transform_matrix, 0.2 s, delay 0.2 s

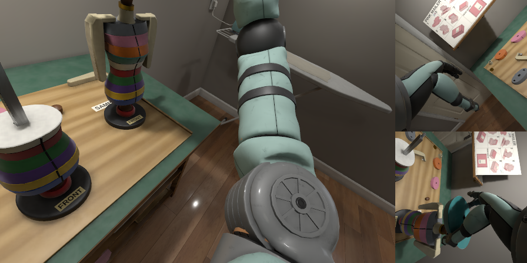R 528 -342 426, 24 -33 -91, 74 67 -5, 81, tips 14 -8 103, 22 116 87, 3 82 108. L 423 371 405, 17 -2 -99, -98 9 -17, 74, tips 13 4 104, 18 -83 105, 4 -83 106. Base. Head -57 34. Camera 207 -69 452, 24 -70 -67, -80 -54 27
right matrix: -0.629 0.739 0.242 0.528 0.663 0.672 -0.330 -0.342 -0.407 -0.047 -0.912 0.426; gripper: 0.081; thumb: 0.014 -0.008 0.103; index: 0.022 0.116 0.087; middle: 0.003 0.082 0.108
left matrix: -0.088 -0.982 0.169 0.423 -0.996 0.087 -0.016 0.371 0.001 -0.170 -0.985 0.405; gripper: 0.074; thumb: 0.013 0.004 0.104; index: 0.018 -0.083 0.105; middle: 0.004 -0.083 0.106
base: 0.000 0.000 0.000
head: -1.001 0.599

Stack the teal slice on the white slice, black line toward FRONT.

right matrix: -0.629 0.739 0.242 0.528 0.666 0.672 -0.324 -0.350 -0.402 -0.042 -0.915 0.424; gripper: 0.079; thumb: 0.013 0.002 0.104; index: 0.022 0.117 0.085; middle: 0.004 0.066 0.107
left matrix: -0.088 -0.981 0.170 0.423 -0.996 0.088 -0.010 0.363 -0.005 -0.170 -0.985 0.408; index: 0.018 -0.082 0.105; middle: 0.004 -0.082 0.106
base: -0.004 0.027 -0.039
